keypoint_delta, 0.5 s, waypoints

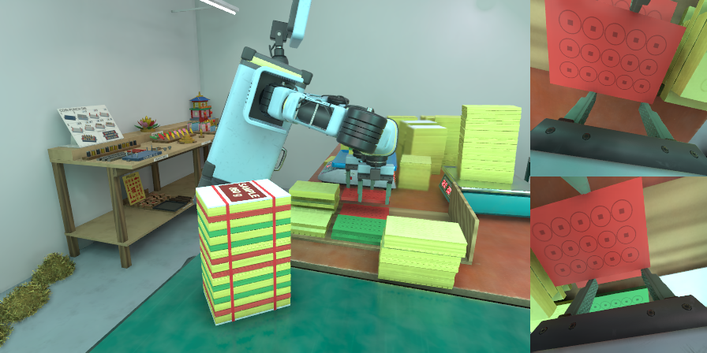R 360 387 1063, -1 100 -3, 94 0 -33, 76. L 353 388 1203, 1 100 2, -94 0 33, 75. Base. Camera 464, 0 27 96, 100 2 0

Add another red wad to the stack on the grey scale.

R521419590505499501496499504 L519419585502500497494501500 B500500500
